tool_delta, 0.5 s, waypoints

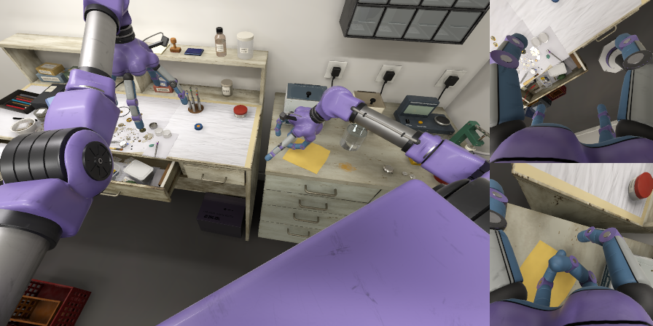R 162 617 624, -43 86 28, 59 3 81, 92, tips 0 -138 164, 30 0 179, 0 -26 114, -30 0 179. L -302 402 575, 0 100 0, 100 0 4, 195, tips 0 110 179, 110 0 179, 0 -110 179, -110 0 179. Camera 674, 0 78 63, 100 0 0

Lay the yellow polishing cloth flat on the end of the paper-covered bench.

R470515478499467498500t500501500i500500500m500500499r500500500 L500500500
